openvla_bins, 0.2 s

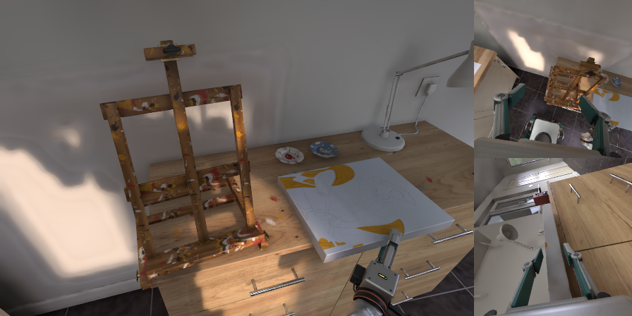R 405 224 672, 62 -47 63, 0 80 60, 50. L -204 -169 248, -18 39 90, 94 -20 27, 122. Camera 603, 0 -80 -60

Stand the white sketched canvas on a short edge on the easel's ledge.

136 119 141 128 128 128 89 128 128 128 128 128 128 216
